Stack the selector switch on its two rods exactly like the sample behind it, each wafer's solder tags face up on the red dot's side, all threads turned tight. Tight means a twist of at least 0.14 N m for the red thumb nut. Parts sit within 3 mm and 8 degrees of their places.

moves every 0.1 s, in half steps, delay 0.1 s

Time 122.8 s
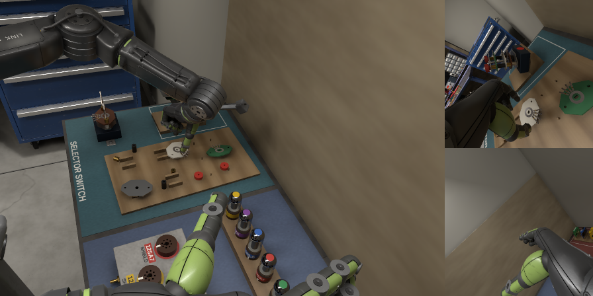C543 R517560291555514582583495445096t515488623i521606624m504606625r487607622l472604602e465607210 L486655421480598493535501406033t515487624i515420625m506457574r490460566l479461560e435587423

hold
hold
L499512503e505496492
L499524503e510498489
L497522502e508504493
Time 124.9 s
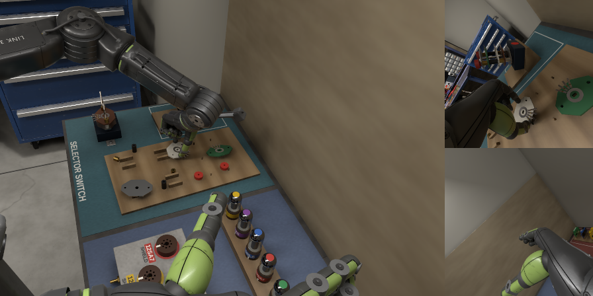C543 R517560291555514582583495445096t515488623i521606624m504606625r487607622l472604602e465607210 L486661422480598493535501406025t515481625i515425626m506457573r490460566l479461559e436588422

Lt502479495i503522495m501500497r500500497
Lt502479495m500500497r500500497l501500497
Lm500500497r500500497
Lm500500497r500500497l501499498
Lm500500497r500500497l500500498
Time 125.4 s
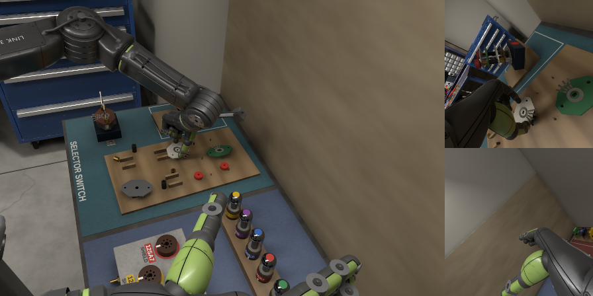C543 R517560291555514582583495445096t515488623i521606624m504606625r487607622l472604602e465607210 L486661422480598493535501406025t514481624i516426626m507457568r491460560l479460555e436588422

hold
Lm500500497r500499497l500500498
hold
L498498501
Lm500499498r499499499l500499499
L497496502
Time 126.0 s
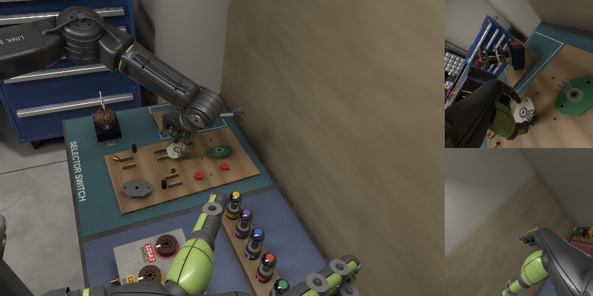C543 R517560291555514582583495445096t515488623i521606624m504606625r487607622l472604602e465607210 L486661422480598493535500406025t514481624i516426626m506456564r490459557l479460552e436588422

L497494502
L498490501m500499500r500499499l500499499
L497486499
L497478499
L497468502
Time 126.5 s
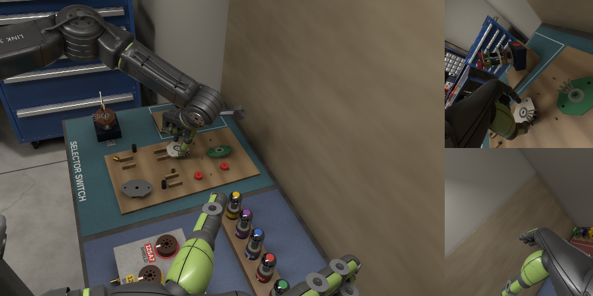C543 R517560291555514582583495445096t515488623i521606624m504606625r487607622l472604602e465607210 L486659421480598493535501406026t514481624i516426626m506455563r490458556l478459551e435587423

L490452503500510496500
L476434507500524488500
L465430512504538479500
L456442512511548468500
L452456513516552460500e401464564
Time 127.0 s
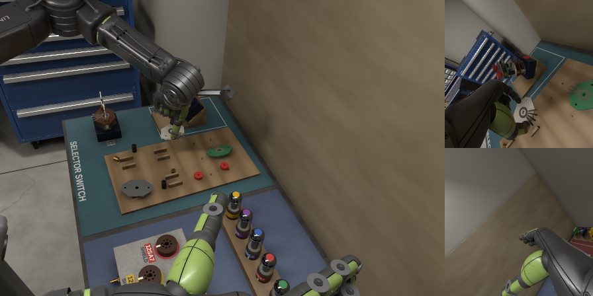C543 R517560291555514582583495445096t515488623i521606624m504606625r487607622l472604602e465607210 L480644424494600501509501400026t514481624i516426626m506455563r490458556l478459551e421576435

L449466512522554459500e399476557
L448470510528558465500e400486547
L445474510529562475500
L442474512528564488500
L439476516526568501500e356538536
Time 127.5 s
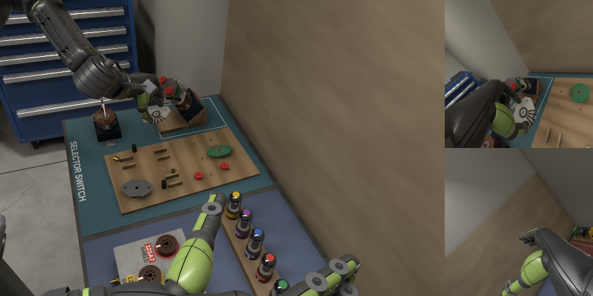C543 R517560291555514582583495445096t515488623i521606624m504606625r487607622l472604602e465607210 L467636427525595517459526413026t514481624i516426626m506455563r490458556l478459551e391574447

L439478518524570509500e339558523
L440480520523570514500e332568504
L441484522521568520500
L445490521516566523500
L450488518508564525500
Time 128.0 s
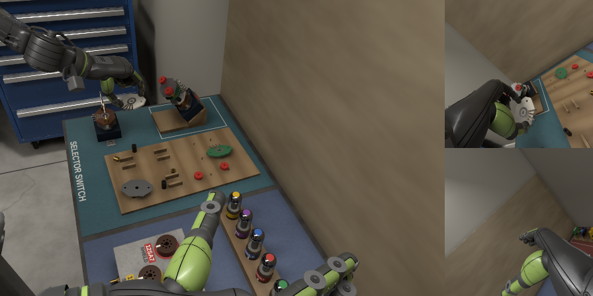C543 R517560291555514582583495445096t515488623i521606624m504606625r487607622l472604602e465607210 L452632432522596518412528461026t514481624i516426626m506455563r490458556l478459551e350589447

L455490518500560528500
L458494519495558531500
L458498519490560530500
L455500518484562528500
L458502516486558520500
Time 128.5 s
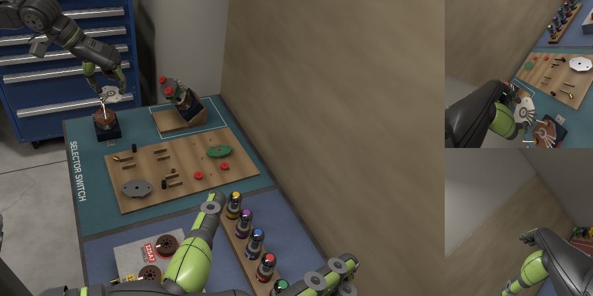C543 R517560291555514582583495445096t515488623i521606624m504606625r487607622l472604602e465607210 L439631436503600505401502512026t514481624i516426626m506455563r490458556l478459551e340594442

L465508512490550511500
L476514507495534503500
L490518503498518501500
L498512501
hold
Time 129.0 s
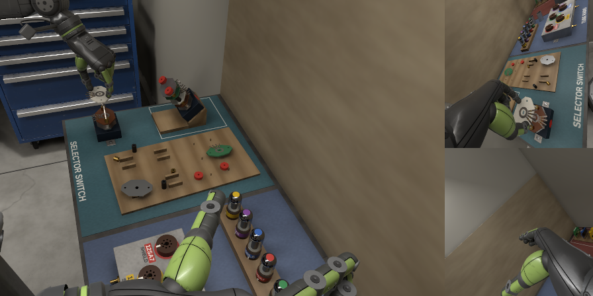C543 R517560291555514582583495445096t515488623i521606624m504606625r487607622l472604602e465607210 L434635438499600499408499538026t514481624i516426626m506455563r490458556l478459551e339594442

L499500498
hold
hold
hold
L501498497
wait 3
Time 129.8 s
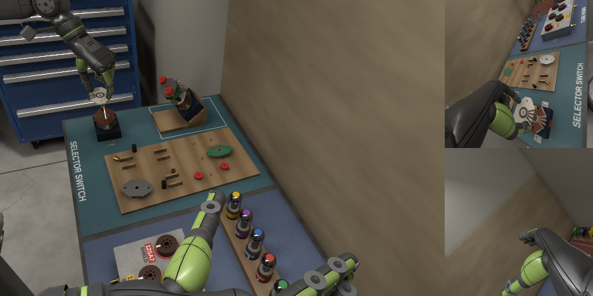C543 R517560291555514582583495445096t515488623i521606624m504606625r487607622l472604602e465607210 L434635438499600500408499538026t514481624i516426626m506455563r490458556l478459551e339594442

L500500500503500501500
L501502502504500502500
L501502502
L503504501
L503504501
L503504501
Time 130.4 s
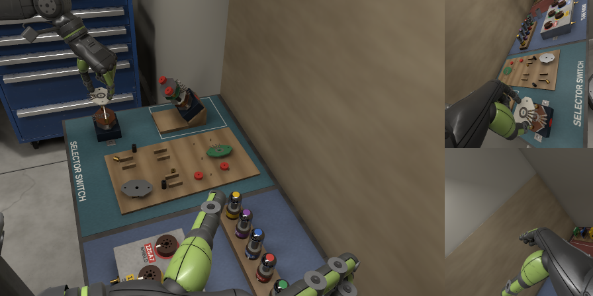C543 R517560291555514582583495445096t515488623i521606624m504606625r487607622l472604602e465607210 L435636439498600501408497538026t514481624i516426626m506455563r490458556l478459551e340593443

L500504500
L499504498
L499504498
L499504498
hold
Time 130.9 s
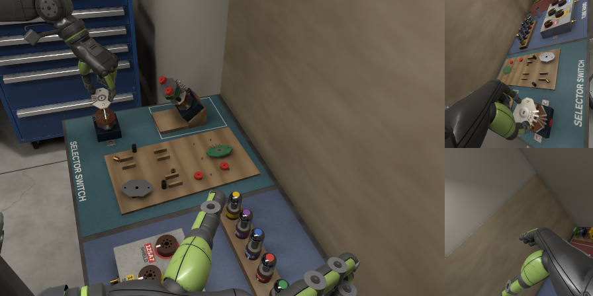C543 R517560291555514582583495445096t515488623i521606624m504606625r487607622l472604602e465607210 L435637439498600501408497538026t515482624i516426626m506455563r490458556l478459551e340593443

hold
hold
L505494509466494513500
L509488515437492524500
L508484514452494517500
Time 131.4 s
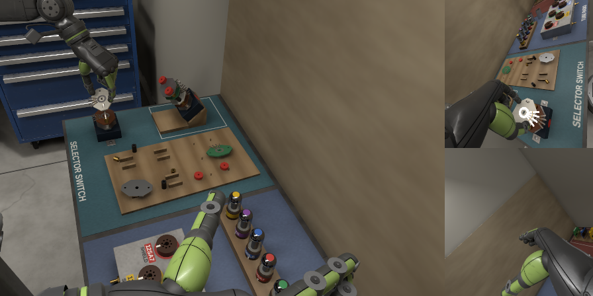C543 R517560291555514582583495445096t515488623i521606624m504606625r487607622l472604602e465607210 L435637439491598485407497536026t515481624i516426626m506455563r490458556l478459551e346591445

L503486505483498506500
L495488499t500490498i500508498r500499500
Lt500494499i500505499
Lt499509505i498491505m500502511r500502510l501502509
L499498498t499508504i498492504
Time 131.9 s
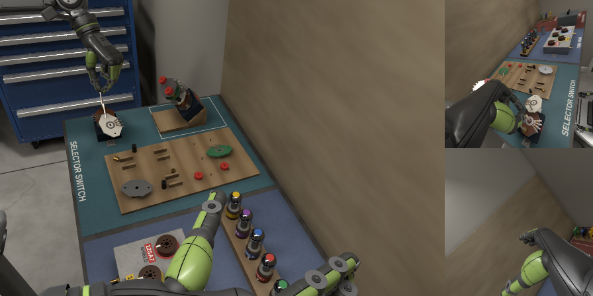C543 R517560291555514582583495445096t515488623i521606624m504606625r487607622l472604602e465607210 L435634440487595471406498535000t516460621i517448621m507455563r490457556l478459551e348590446

Lt499504503i499496503
Lt500497501i500503501l500500502
Lt500495500
Lt500494500i501506500
Lt500496500
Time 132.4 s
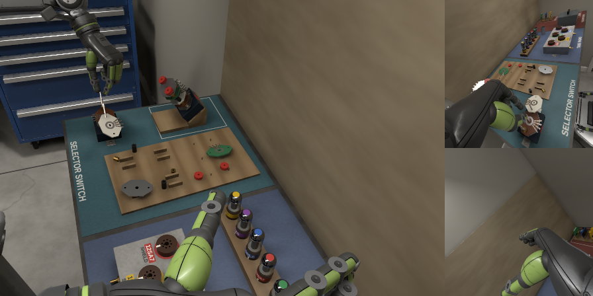C543 R517560291555514582583495445096t515488623i521606624m504606625r487607622l472604602e465607210 L435635440487595471406498535000t515463624i516443626m507457574r490460566l479461560e347590446

L503494493505500501500t500514500i499486499
L507488484512498504500t500526500i499474500
L515486470527498510500i499476499
L523490453544496515500
L530496442553496517500
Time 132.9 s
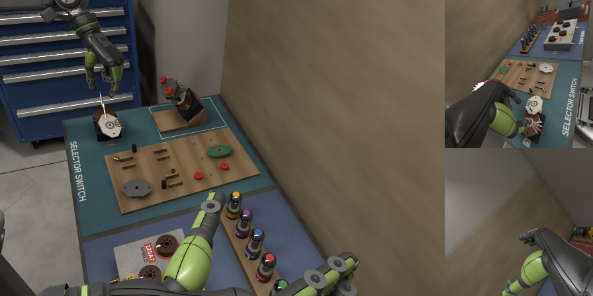C543 R517560291555514582583495445096t515488623i521606624m504606625r487607622l472604602e465607210 L437633436482597484406488533030t515484625i515422625m506457574r490460566l479461560e351588447

L530504442554496516500
L525512452545496513500
L517520466533496508500
L507530481519498505500
L500540493
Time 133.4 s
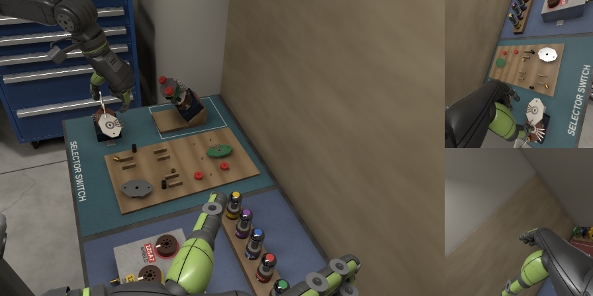C543 R517560291555514582583495445096t515488623i521606624m504606625r487607622l472604602e465607210 L444636426470593523408466520034t515487625i515420625m506457574r490460566l479461560e366582450

L497542499
L497536499
L497522499
L499508498500500500500
L497500499
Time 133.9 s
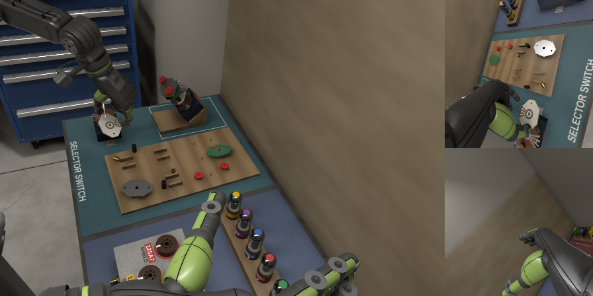C543 R517560291555514582583495445096t515488623i521606624m504606625r487607622l472604602e465607210 L443645425470592524408465520034t515487625i515420625m506457574r490460566l479461560e367584450

hold
hold
hold
L495506503499498498500
L491516508496496498500
L490520506
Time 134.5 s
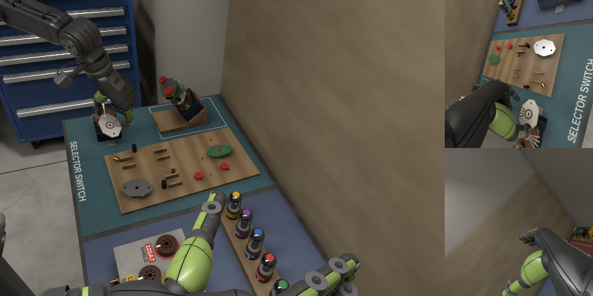C543 R517560291555514582583495445096t515488623i521606624m504606625r487607622l472604602e465607210 L443646426470593523408466519034t515487625i515420625m506457574r490460566l479461560e365585450

L491518505
L493512504
L495508503
L497504499
L497502499
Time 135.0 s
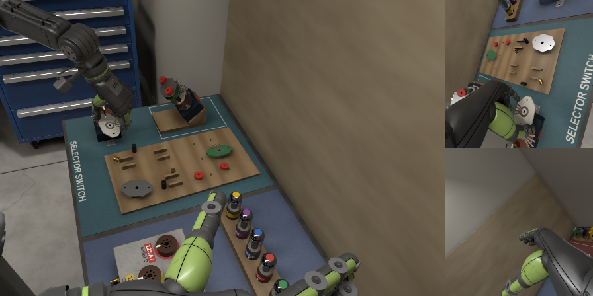C543 R517560291555514582583495445096t515488623i521606624m504606625r487607622l472604602e465607210 L441650427470593521408466519034t515487625i515420625m506457574r490460566l479461560e364586450

hold
hold
hold
Lt500494500i500505501
hold
Lt500494500i500505500
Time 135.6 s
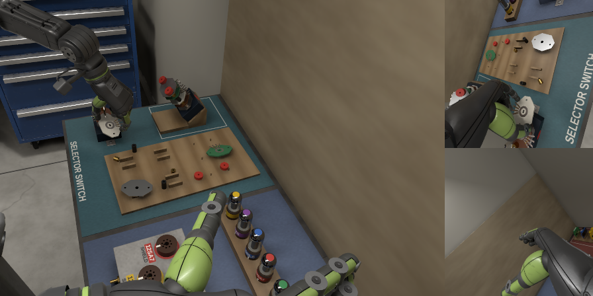C543 R517560291555514582583495445096t515488623i521606624m504606625r487607622l472604602e465607210 L441650427470593521408466519030t515484625i515422626m506457574r490460566l479461560e364586450

Lt500495500i500506500
Lt500496500i500501500
Lt500497499i500504499
Lt500490498i501512498m500500498r500500498l500500498
Lt501482496i502519496m500500497r500500497
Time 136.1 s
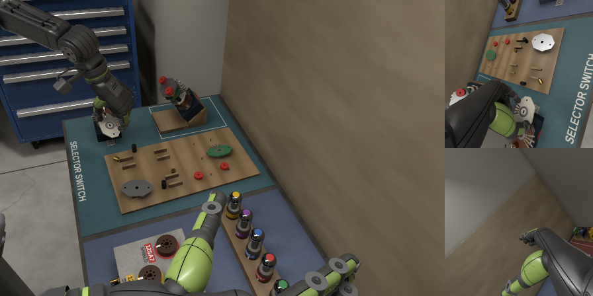C543 R517560291555514582583495445096t515488623i521606624m504606625r487607622l472604602e465607210 L441650427470593521408466519025t515481625i515425626m506457574r490460566l479461560e364586450

Lt501479495i502521495m500500497r500500497l501500497
Lm500500497r500500497
Lt502479495m500500497r500500497l501499497
Lm500500497r500500497
Lm500500497r500500497l500500498
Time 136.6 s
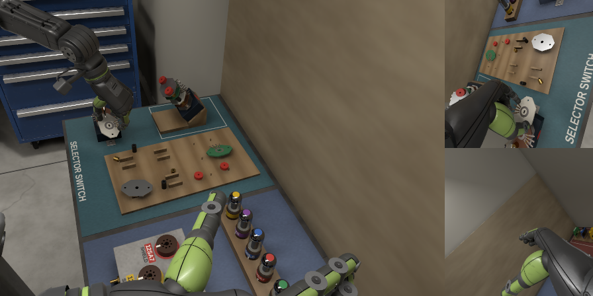C543 R517560291555514582583495445096t515488623i521606624m504606625r487607622l472604602e465607210 L441650427470593521408466519025t515481625i515426626m507457569r490460561l479460555e364586450

L500498500499500498500m500500497r500499497l500500498
L498496501497500495500
L497494499492500491500m500500497r500499498l500499498
L496494500487500487500
L495492503486500485500
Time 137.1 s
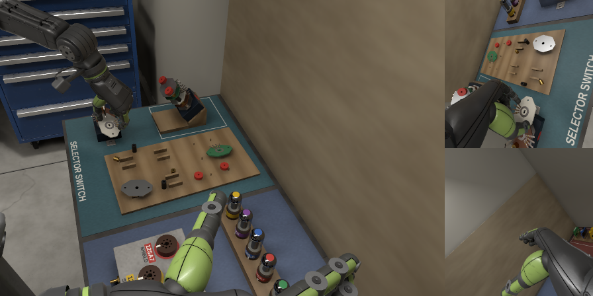C543 R517560291555514582583495445096t515488623i521606624m504606625r487607622l472604602e465607210 L441650427475595518406471520025t515481625i515426626m507457564r490459557l479459552e359587449

L495490503485500483500m500499499r499499499l500499499
L495490503485500483500
L495492503486500485500
L497490502490500487500
L498488501493500492500
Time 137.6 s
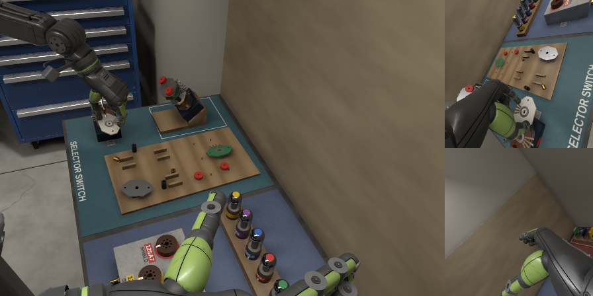C543 R517560291555514582583495445096t515488623i521606624m504606625r487607622l472604602e465607210 L441648427489599505403488523025t515481625i515426626m507456563r490458556l478458551e349590446

L497486499495500496500
L497486499
L499488498
L499490498
L499492498
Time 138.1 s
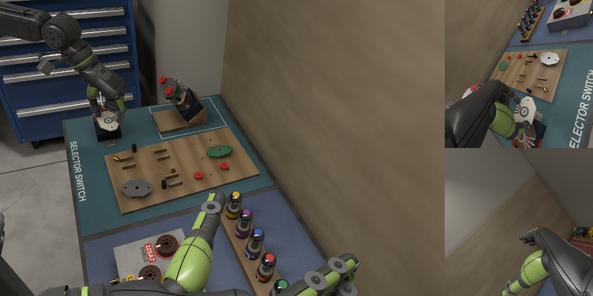C543 R517560291555514582583495445096t515488623i521606624m504606625r487607622l472604602e465607210 L441645427492600502403491523025t515481625i515426626m507456563r490458556l478458551e347590446

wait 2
L500498500
hold
L500496500
L499494498
L499490498
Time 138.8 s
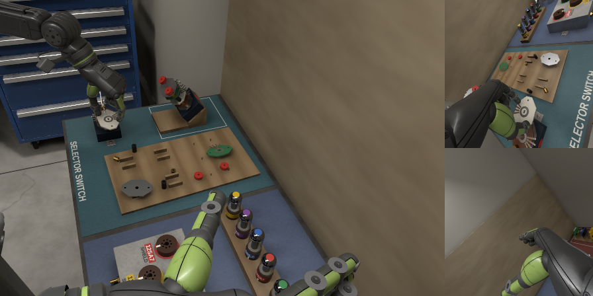C543 R517560291555514582583495445096t515488623i521606624m504606625r487607622l472604602e465607210 L441644428492600502403491523025t515481625i515426626m507456563r490458556l478458551e348590446

L500484500
L500478500
L500476500
L499476498
L499476498
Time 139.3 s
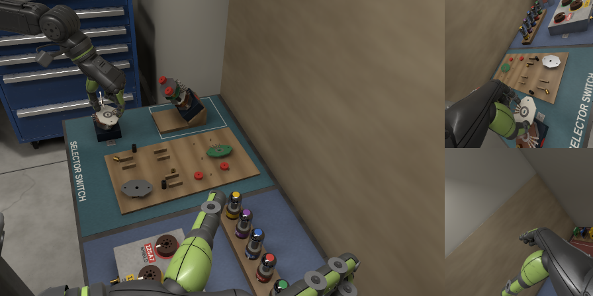C543 R517560291555514582583495445096t515488623i521606624m504606625r487607622l472604602e465607210 L441640428492600502403491523025t515481625i515426626m507456563r490458556l478458551e348590446

L499476498
L500478500
L500482500
L500486500
L499490498
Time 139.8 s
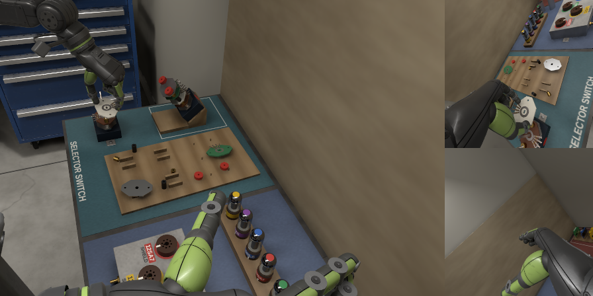C543 R517560291555514582583495445096t515488623i521606624m504606625r487607622l472604602e465607210 L441635428492600502403491523025t515481625i515426626m507456563r490458556l478458551e348589446

hold
hold
hold
L505488497501494497500
L513482494503484493500
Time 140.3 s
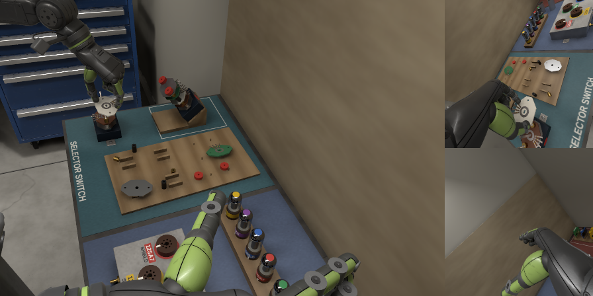C543 R517560291555514582583495445096t515488623i521606624m504606625r487607622l472604602e465607210 L442633427492600502403492521025t515481625i515426626m507456563r490458556l478458551e348589446

L523486491509470483500
L532494488513460471500
L541504482512452465500
L544510480506446464500
L550516479499442468500
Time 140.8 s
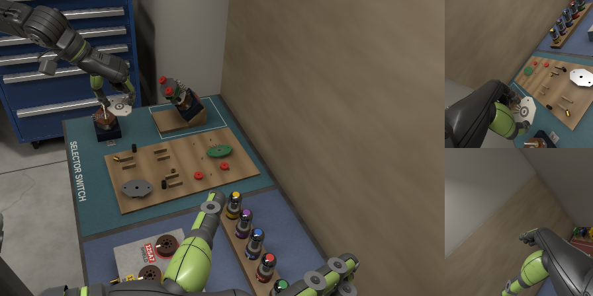C543 R517560291555514582583495445096t515488623i521606624m504606625r487607622l472604602e465607210 L451633424514598512403516484025t515481625i515426626m507456563r490458556l478458551e351589447

L559522478490438476500e608482521
L565532480483434487500
L567538483477430500500
L564550482472432512500
L559558485471438522500
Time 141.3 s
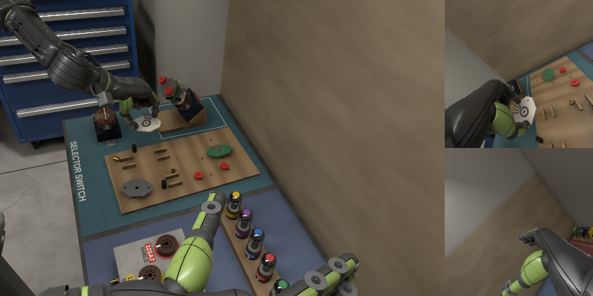C543 R517560291555514582583495445096t515488623i521606624m504606625r487607622l472604602e465607210 L468643419514599506431514429025t515481625i515426626m507456563r490458556l478458551e387586450

L544562488477452521500e604510475
L527560491487470510500e566516479
L511550496495484503500
L502534499
L497520499
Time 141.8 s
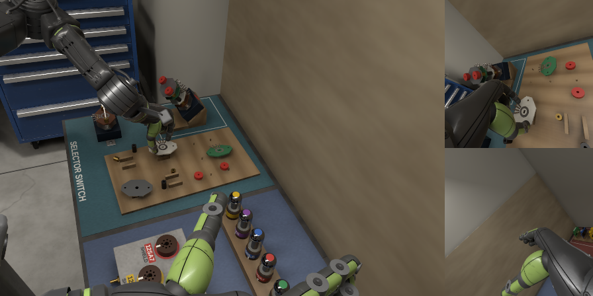C543 R517560291555514582583495445096t515488623i521606624m504606625r487607622l472604602e465607210 L475658417504600497451499413025t515481625i515426626m507456563r490458556l478458551e404590445

L498516501
L498512501
hold
hold
Lm500499500r500499500
L498496501t501485497i502514497m500500502r500500501l501501501
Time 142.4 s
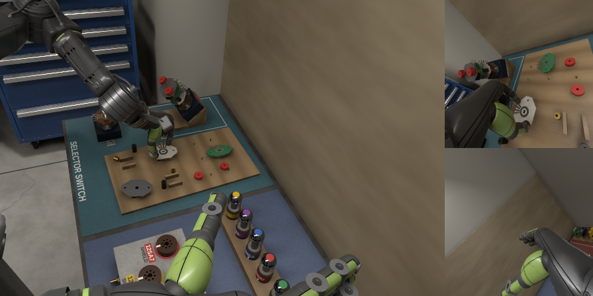C543 R517560291555514582583495445096t515488623i521606624m504606625r487607622l472604602e465607210 L475660417504600497451499413026t515481625i515426626m507455563r490458556l478458551e404591445

L498492501t500497499i501503499m500501507r500501503l501503503
L498490501t500505500i500495500m500501507r500502508l501502507
L497488499502510499500t500506500i500494500m500500506r500501505
L497488499502522499500t500506500i500494500m500500506l500500504
L500488500502542499500t500502500r500500502
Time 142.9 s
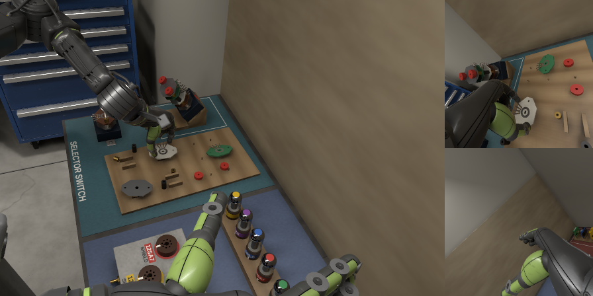C543 R517560291555514582583495445096t515488623i521606624m504606625r487607622l472604602e465607210 L475658417504600497444500417033t515486624i515420625m507456572r490459563l479461558e402590446

L500490500502558499500l500500501e452488517
L497492499503568498500r500500502e444484515
L499490498503574498500r500500502
L499492498502576499500i500501500
L500492500502576499500
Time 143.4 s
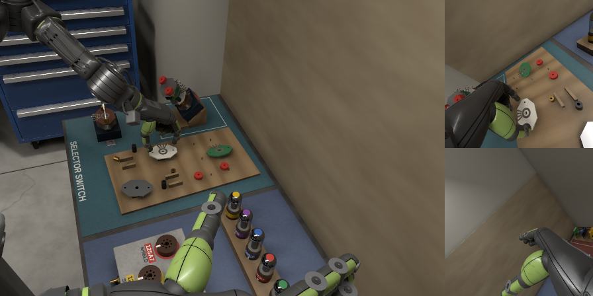C543 R517560291555514582583495445096t515488623i521606624m504606625r487607622l472604602e465607210 L475656416502600497406501465034t515486624i515419625m507456575r490460566l479461559e388587450

L498494501502574499500
L500494500503572498500e482478501
L500496500503568498500
L500494500502562499500
L497496499502562499500
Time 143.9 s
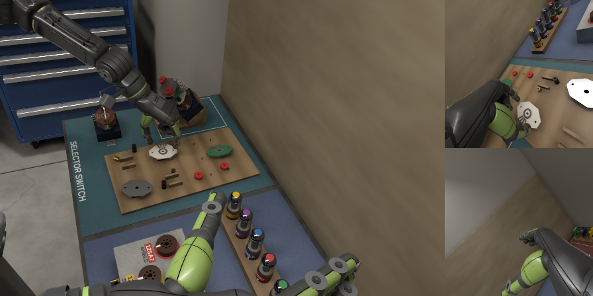C543 R517560291555514582583495445096t515488623i521606624m504606625r487607622l472604602e465607210 L475656417501600498404501528033t515486624i515420625m507456575r490460566l479461559e384584450

L499496498502562499500e512524500
L499496498502564499500
L496496498502570499500
L498496497502574499500
L499496498503578501500
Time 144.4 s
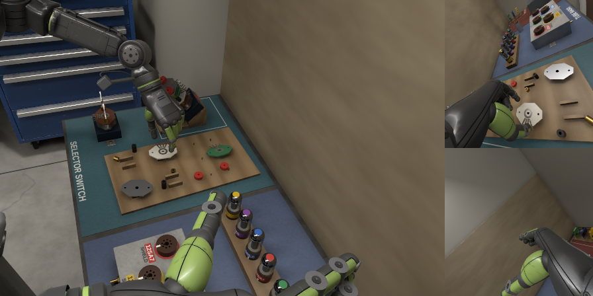C543 R517560291555514582583495445096t515488623i521606624m504606625r487607622l472604602e465607210 L475655417500600499438501578033t515486624i515420625m507456575r490460566l479461559e391590449

L499496498503578501500
L499496498500578500500
L499498498500576500500e571506474
L497496499503576501500
L497496499503576501500
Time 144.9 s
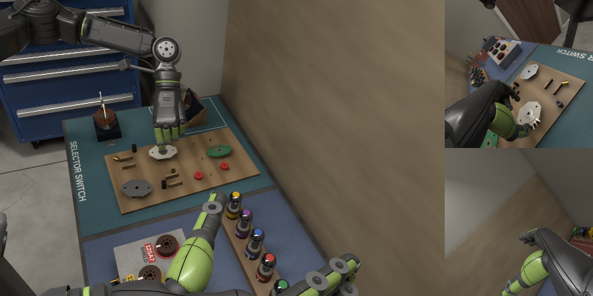C543 R517560291555514582583495445096t515488623i521606624m504606625r487607622l472604602e465607210 L476654417499600500505500600033t515486624i515420625m507456575r490460566l479461559e408593443

L497498499503568501500
L499498498501558502500e555488467
L497498499501542502500
L498496501502528499500
L498498501500514500500
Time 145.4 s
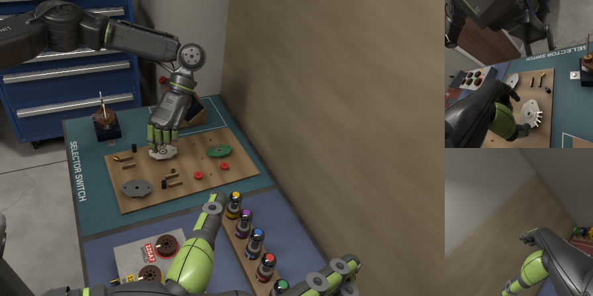C543 R517560291555514582583495445096t515488623i521606624m504606625r487607622l472604602e465607210 L476654417499600501550500587033t515486624i515420625m507456575r490460566l479461559e420591437

L498498501500504500500
hold
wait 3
L496498500
hold
hold
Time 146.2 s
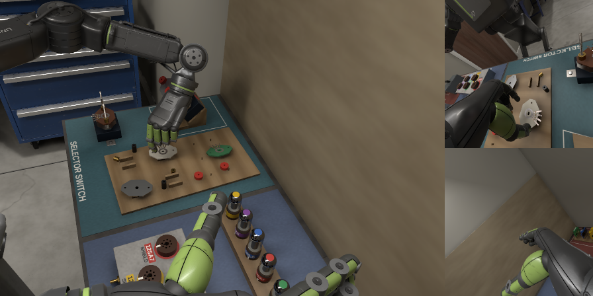C543 R517560291555514582583495445096t515488623i521606624m504606625r487607622l472604602e465607210 L476654417498600501551500586033t515486624i515420625m507456575r490460566l479461559e420592436

hold
L497512502500504500500
L496524500500506500500
L497524499
L497518499
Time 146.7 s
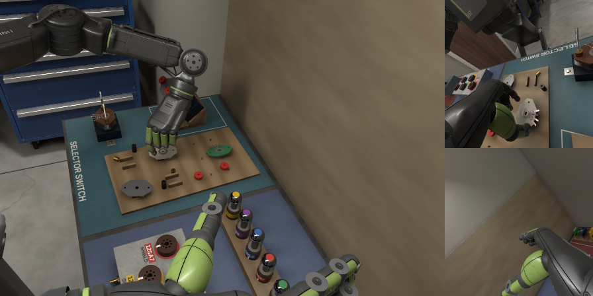C543 R517560291555514582583495445096t515488623i521606624m504606625r487607622l472604602e465607210 L475658417498600501554500584033t515486624i515420625m507456575r490460566l479461559e421594436

L497512499
L498508501
L498504501
hold
hold
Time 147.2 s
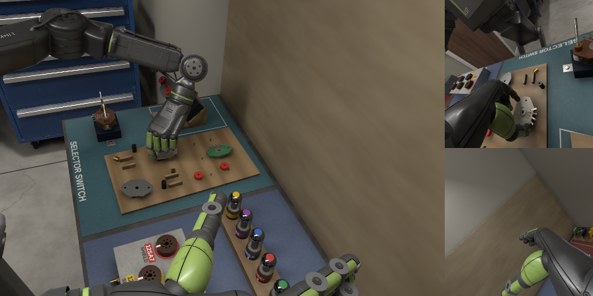C543 R517560291555514582583495445096t515488623i521606624m504606625r487607622l472604602e465607210 L475660417498600501554500584033t515486624i515420625m507456575r490460566l479461559e421595436

Lt500495500i500505500
hold
Lt500495500i500505500
Lt500496500i500505500
Lt500496500i500505500
Lt500496500i500501500
Li500504499m500500499
Lt501489498i501512498m500500497r500500498l500500499
Lt501481496i502519496r500500497l501500497
Lt502479495i503521495m500500497r500500497
